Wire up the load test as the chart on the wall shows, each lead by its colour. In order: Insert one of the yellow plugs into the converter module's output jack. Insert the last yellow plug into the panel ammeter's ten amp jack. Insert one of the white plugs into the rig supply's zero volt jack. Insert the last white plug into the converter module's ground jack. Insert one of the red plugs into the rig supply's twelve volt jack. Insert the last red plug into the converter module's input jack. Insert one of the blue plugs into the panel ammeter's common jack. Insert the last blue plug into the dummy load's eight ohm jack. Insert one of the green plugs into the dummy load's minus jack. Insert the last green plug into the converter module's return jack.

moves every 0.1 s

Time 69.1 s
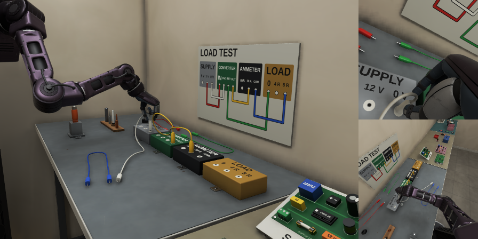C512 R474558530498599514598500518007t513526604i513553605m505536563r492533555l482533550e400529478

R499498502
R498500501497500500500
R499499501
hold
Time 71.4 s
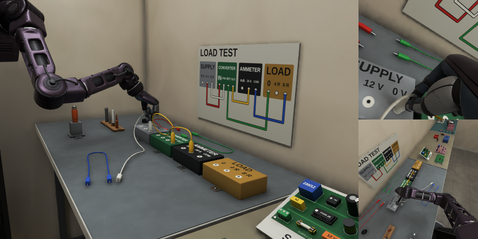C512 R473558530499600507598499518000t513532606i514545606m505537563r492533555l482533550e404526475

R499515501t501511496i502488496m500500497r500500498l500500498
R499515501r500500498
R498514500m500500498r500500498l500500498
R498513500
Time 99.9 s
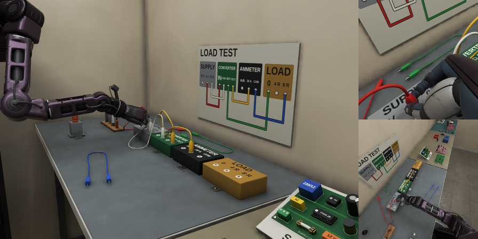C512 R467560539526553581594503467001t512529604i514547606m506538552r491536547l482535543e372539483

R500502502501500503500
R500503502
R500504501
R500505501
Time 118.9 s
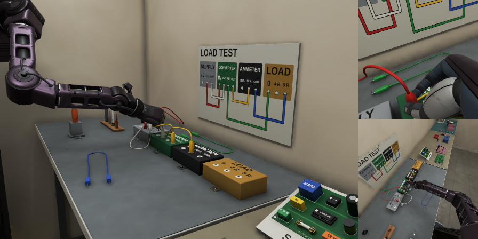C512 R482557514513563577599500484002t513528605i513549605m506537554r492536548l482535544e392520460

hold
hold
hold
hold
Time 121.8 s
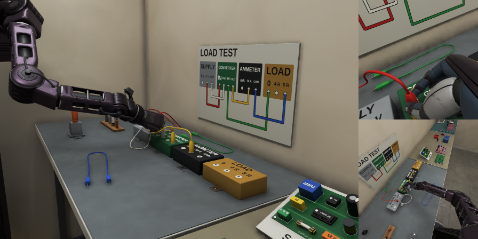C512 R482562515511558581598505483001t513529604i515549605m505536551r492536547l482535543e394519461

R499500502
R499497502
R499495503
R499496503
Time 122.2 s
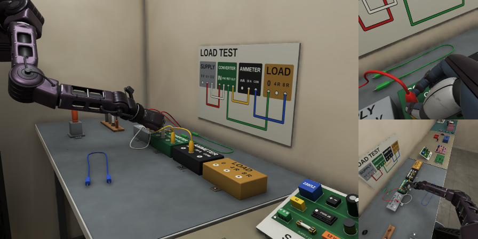C512 R482560515510558581598506483001t513529604i515549605m506537552r492536547l482535543e394518460

hold
hold
hold
hold
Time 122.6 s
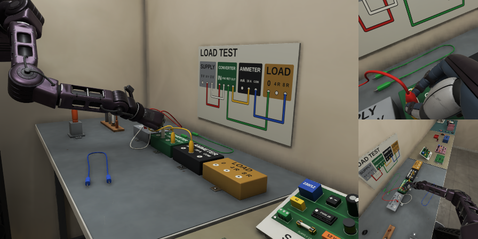C512 R482560515510558581598507483001t513529604i515549605m506537552r492536547l482535543e394518460

R500501502500499501500
R500503502
R500503502499500501500
hold
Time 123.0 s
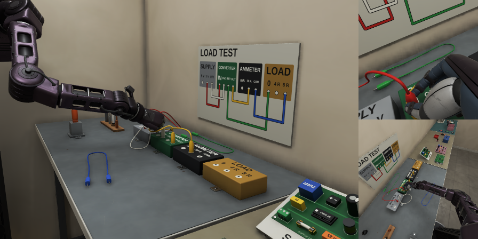C512 R482561515509559580598508483001t513529604i515549605m506537552r492536547l482535543e394518460

hold
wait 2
R500502501
R500503500501500500500
R500504500
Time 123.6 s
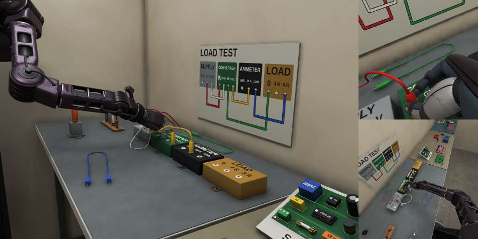C512 R482561515509558581598507483001t513529604i515549605m506537552r492536547l482535543e394518460

R499505501
R499506502
R500507502
hold
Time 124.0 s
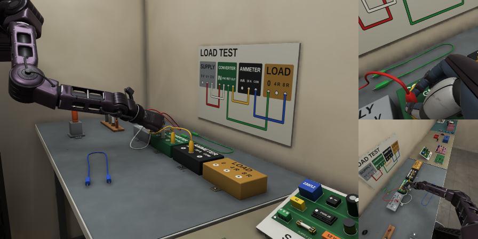C512 R482562514510558581598506483001t513529604i515549605m505537551r492536547l482535543e394519461

hold
hold
R499503502
R499500502
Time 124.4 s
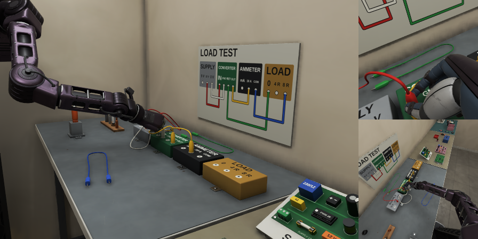C512 R482561514510559580598507483001t513529604i515549605m505537551r492536547l482535543e394519460

R499497502
R499494502
hold
hold
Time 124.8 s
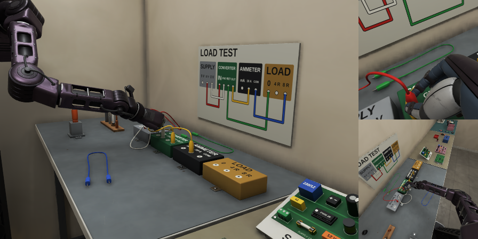C512 R482560514509558581598508483001t513529604i515549605m506537552r492536547l482535543e394518459

Rt501513496i501487495
Rt501508498i500491497
Rt500507498i499493498
R500500503m500500501r500500501l500500501
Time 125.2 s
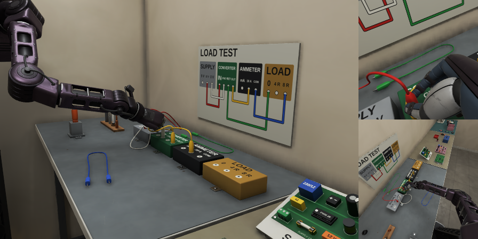C512 R482560514509558581598508483002t512529604i513549606m506537552r492536547l482535543e394518459

R500502503t501508498
R500503503499500499500m500500502
Rt501510497i502490497
Rt501511497i502488496m499501501
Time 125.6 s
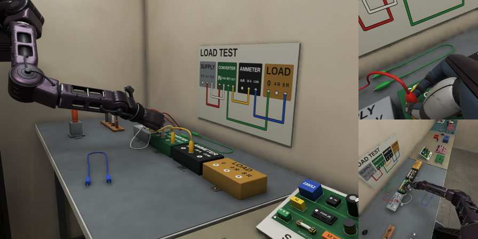C512 R482561515510559580598507483001t512529605i513550606m506537553r492536548l482535544e394518460

Rt501513496i502487495r500500499l500500499
Rt501514495i502485494m500501500
Rt502516494i503484494
Rt502517494
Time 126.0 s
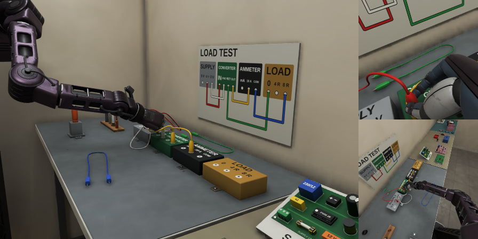C512 R482561515510559580598507483001t512529604i514549606m506537552r492536547l482535543e394518460

R499501502503499498500
R498502502504499496500i502483493
R499503502504500496500
R499504502
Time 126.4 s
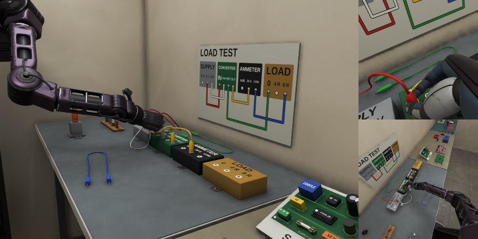C512 R482561515512555583599503484001t512529604i513549606m506537552r492536547l482535543e392520461

R499505502
R500506502
hold
hold
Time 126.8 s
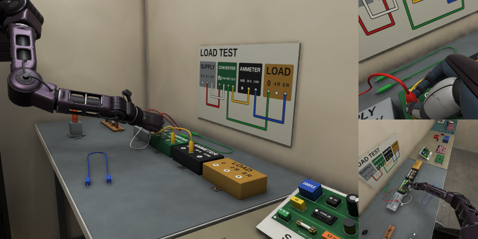C512 R482561515513554583599502483001t512529604i513549606m505537552r492536547l482535543e392522463

hold
R499505502
R499503502
R499500502
R499497502
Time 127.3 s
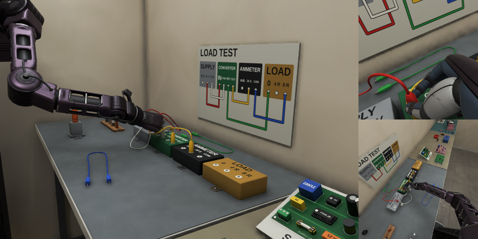C512 R482561515513555583599502483001t512529604i513549606m505537552r492536547l482535543e392521462

R499494502e503494494
R499494502
hold
Rt501512496i502488496
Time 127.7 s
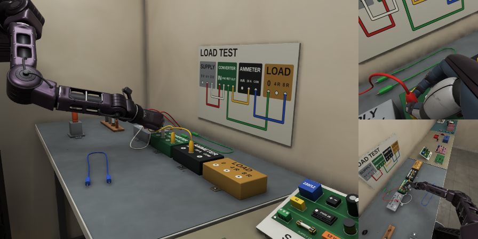C512 R482560515512554583599503483001t512529604i513549606m506537553r492536547l482535543e392519460

Rt501508498i501492498
Rl500500501
Rm500500501r500500501
Ri501490497l501500501
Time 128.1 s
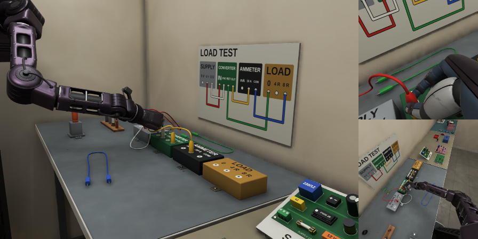C512 R482560515512554583599503484002t512529605i513550606m506537553r492536547l481535543e392519460

R499500503
hold
R500500503
hold
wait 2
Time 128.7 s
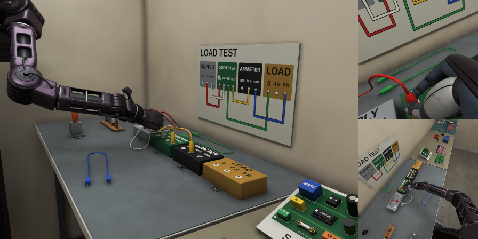C512 R482560515512554583599503484002t512529605i513549606m506537553r492536548l482535544e392519460

R500502501501500499500
R500504500502500498500
Rt502510497i502490497
Rt501512496i502488496
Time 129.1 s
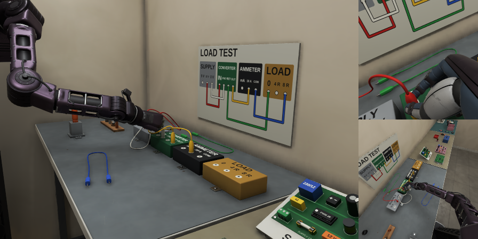C512 R482560515513552584599501483002t512529605i513549606m506537553r492536548l482535544e391522462

Rt501514496i502486495r500500499
Rt502515495i503485494m500501500l500500499
Rt502517494i503483493
R499503501501499500500t502518493i503482492
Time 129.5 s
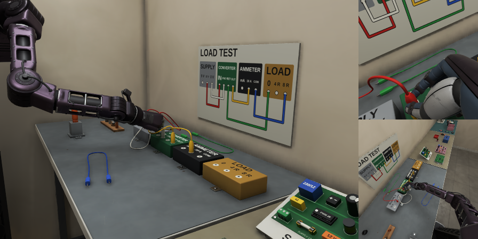C512 R482560515513552584599501483001t512529605i514549606m506538552r492536547l482535543e391522462

R499505501i502482493
R499506501501500501500
R499507501
R499507501
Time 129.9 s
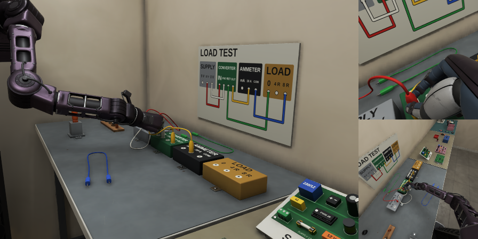C512 R482561515513551585599501484001t511530605i513549606m505538552r492536547l482535543e391523464

hold
hold
R500503501
R499500501
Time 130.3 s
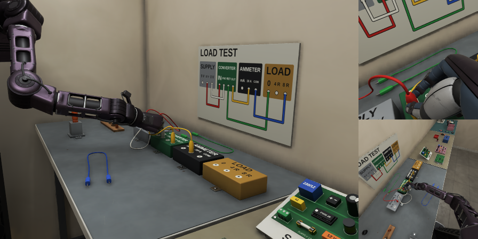C512 R482561515513552584599501484001t511530605i513549606m505538552r492536547l482535543e391523464

R499497502
R499495502
R499496502
hold
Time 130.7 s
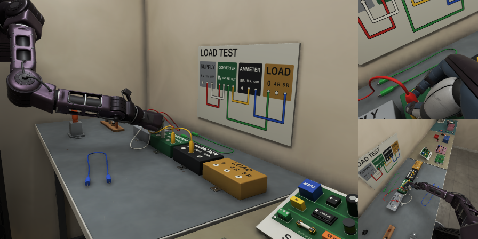C512 R482560514513552585599502484001t511530605i513549606m506538552r492536547l482535543e391522462

Rt503515495i503484494
Rt502511497i502489496
Rt502509498i501490497
Rm500500501l500500501
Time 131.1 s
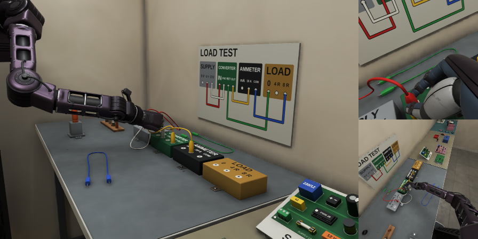C512 R482560515513552585599502484002t511529605i514549606m506538553r492536547l482535543e391522462

Rt502510497r499500501
hold
hold
R500501501500500502500
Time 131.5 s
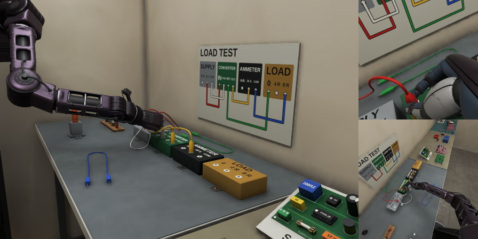C512 R482560515513551585599502484002t512529605i514549606m506538553r491536548l482535544e391522462

R501503501501500505500
R501503501
R500502501t502512497i502488496
R499501501500500501500t502514496i502486495r500500499
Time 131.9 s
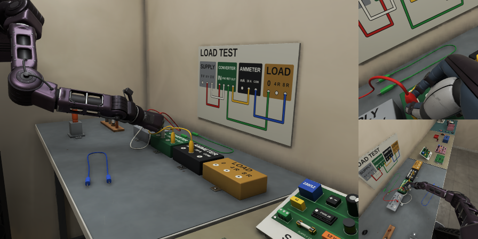C512 R482560514511551585598506484002t512529605i514549606m506537553r491536548l482535544e392521462

Rt502515495i502484494l500500499
Rt502517494i501483493
Rt502518493i502481492
Rt503519493m500501500r500501499
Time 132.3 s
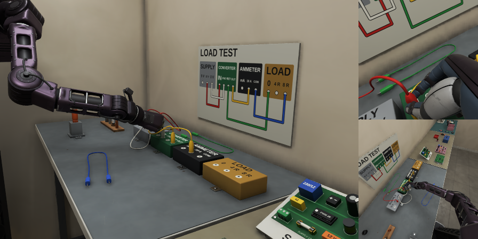C512 R482560514511551585598507484001t511529605i513549606m506538553r491536547l481535543e393520461

hold
Ri500481492
hold
hold
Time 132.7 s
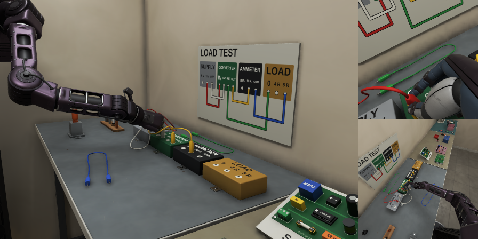C512 R482560514511551585598507484000t509530605i515549606m506538552r491536547l481535543e393520461

hold
hold
hold
hold
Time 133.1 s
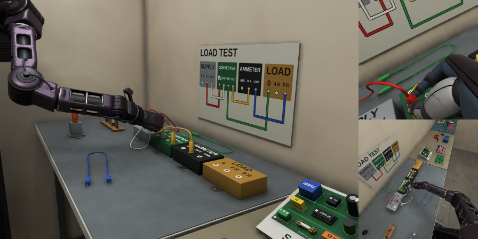C512 R482560514511551585598507484001t509530605i513549606m506538552r491536547l481535543e393520461

hold
hold
hold
hold
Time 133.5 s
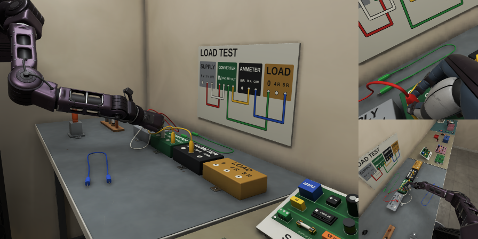C512 R482560514511551585598507484001t509530605i513549606m506538552r491536547l481535543e393520461

hold
hold
hold
hold
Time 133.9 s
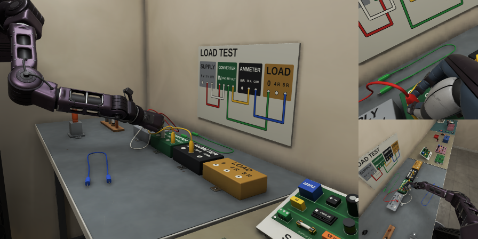C512 R482560514511551585598507484001t509530605i514549606m506538552r491536547l481535543e393520461

hold
hold
R500502502501500504500
R500503502502500507500
R500503503502500509500
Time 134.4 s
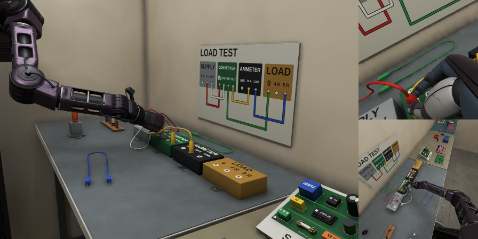C512 R482560514508551586598513484001t509530605i514549606m506538552r491536547l481535543e394519461

R500503503502500509500
R500504502
R499506502
R499507502
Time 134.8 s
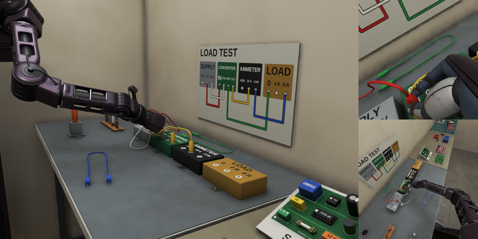C512 R482560515505550586597518484000t509530605i514549606m505538551r491536547l481535543e396517460

R499509502
hold
hold
R498505502e501498499
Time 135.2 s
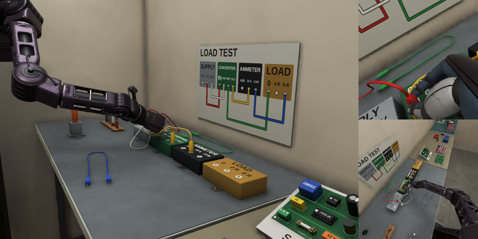C512 R483561514506550586597517484000t509530605i514549606m505537551r491536547l481535543e396518460

R498502503e501496497
R499499503e501497497
R499496503501499502500
hold
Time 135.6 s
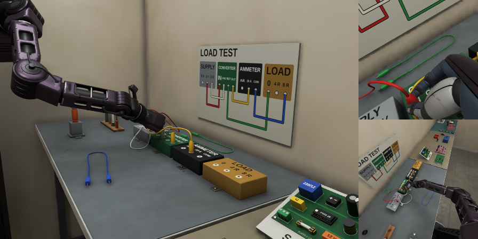C512 R482560514504551586597519484001t509530605i514549606m506538552r491536547l481535543e397515459

hold
hold
hold
R499500502
hold
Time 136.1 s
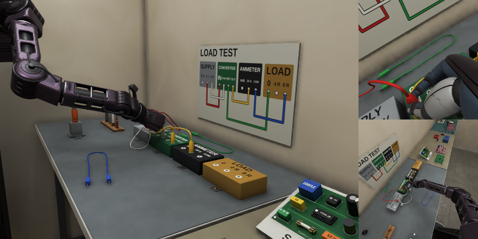C512 R482559515504550586597520484001t509530605i514549606m506538552r491536547l481535543e397515458

R499500502500504500500
R497499502500511501500e496494494
R496497503500515500500e485506500
R495496504501517499500e473528515
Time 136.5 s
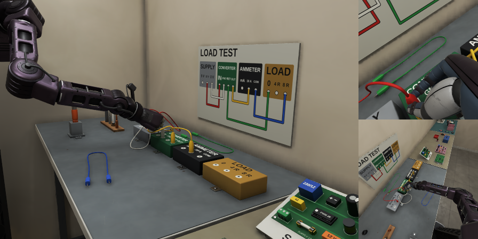C512 R482559515516550585593520470001t509530605i514549606m506539553r491536547l481535543e394515457

R496496504501518499500
R497497503500519500500
R497498502500519500500
R498499502500519500500t505517494i503482493m500499500
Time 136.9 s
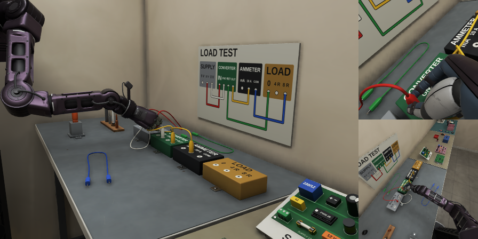C512 R481558515538550578583520447001t509530605i514549606m506539553r491536547l481535543e382531471

R498500502499519500500t505518493i503481492
R497500502499519500500
R497500503500519500500
R497500503500519499500
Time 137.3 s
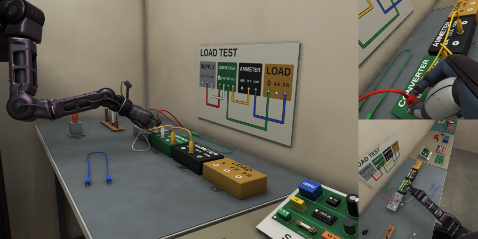C512 R481558515557550566566520428000t509530604i516548606m506538553r491536547l481535543e375541490

R498500503500519499500
R498500503499519500500e495508546
R498500503499519500500e498505539
R498499503500519500500t505516495i500484494e500502534
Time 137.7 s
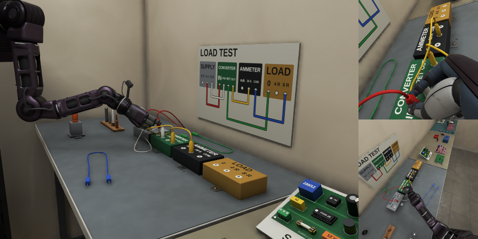C512 R481558515570550551548520414000t509530604i516548606m506538553r491536547l481535543e372545508

R498499503500515500500t505511497i500488496
R499499502500508500500t505510498i501490497e501500514
Rt504510497r500500501
Rt502511497m500500501l501500501
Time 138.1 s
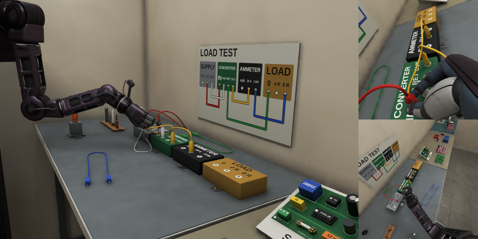C512 R481558515576550541535520409001t511529605i514549607m506538553r491536547l481535543e372545515

Rr500499501
hold
hold
R499500501
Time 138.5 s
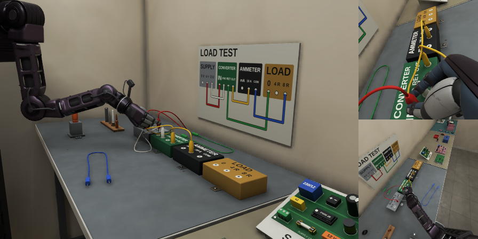C512 R481558515576550541536520409001t510530605i514549607m506538554r491536548l482535544e372545515

R499501500499500499500
R498504499498500499500e498500495
R498506499498500499500e498500492
R499506499e500500491
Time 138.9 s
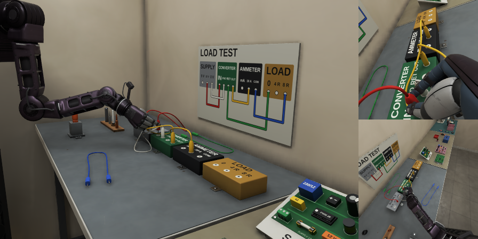C512 R481560515577550540536518408001t510529605i514549607m506538554r491535548l482535544e371545514

R499504502e501500493
R499501507e501500496
R499500512e501500500
R499500514e502500502
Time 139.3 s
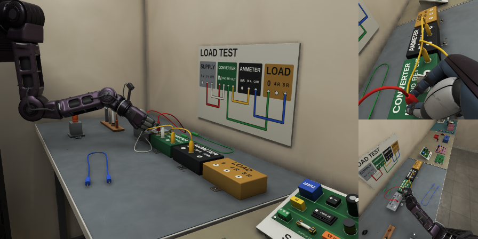C512 R481560517577550540536518408001t510530605i514549607m506538554r491535548l482535544e372545512

R499500513e502500502
R499500508e501500501
R499499501t504511497e501500497
R499499493e501500489
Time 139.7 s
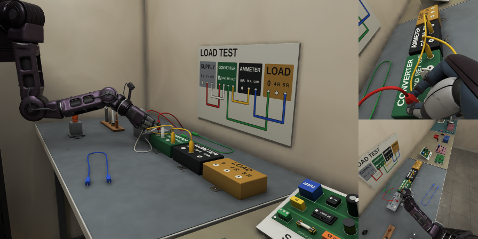C512 R480561520577550540536518408001t510529605i514549607m506538554r491535548l482535544e372545512

R499499488e502499483
R500499488t503511497m500500501e502499481
R500499491e502499485
Re501499492
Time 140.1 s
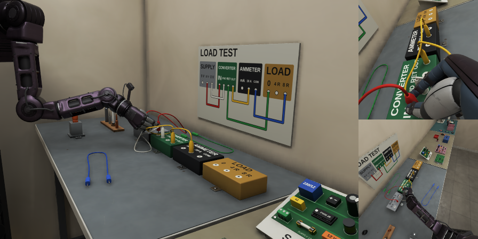C512 R481560515577550540536518408001t511529605i514549607m506538555r491535548l482535544e373545506

hold
hold
hold
hold
hold
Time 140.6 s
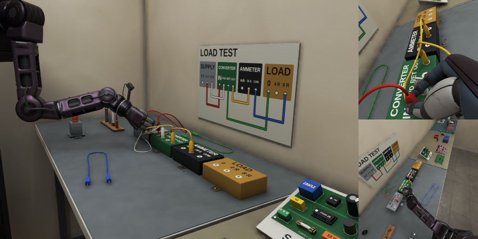C512 R481560515577550540536518408001t511529605i514549607m506538555r491535548l482535544e373544505

R499500499
hold
hold
hold
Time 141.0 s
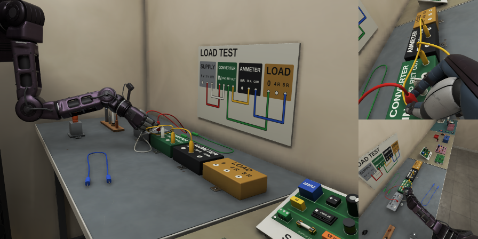C512 R481560515577550540536518408001t511529605i514549607m506538555r491535548l482535544e372544505

hold
R500496502496500501500
R500493502492500502500
R499494497493500502500
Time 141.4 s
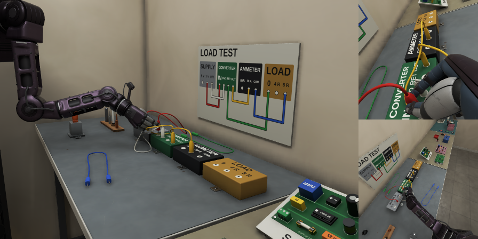C512 R481559515576553537536514408001t511529605i514549607m506538555r491535548l482535544e373544506

R497498491
R496503492
R497506497
R499505502
